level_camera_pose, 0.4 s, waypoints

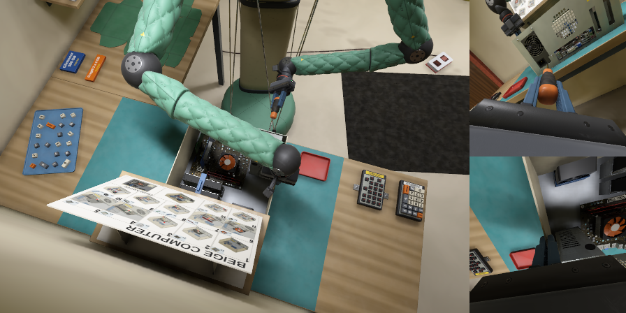R 132 976 286, 0 100 0, -96 0 29, 3. L 169 1102 661, -29 0 -96, -66 73 20, 29. Base. Camera 1138, -1 93 36, 100 1 0
R533744322500600500404500529003 L542776415471500404434573520029 B500500500

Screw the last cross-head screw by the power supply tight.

R533744322500600500404500529000 L539775417471499404404498529000
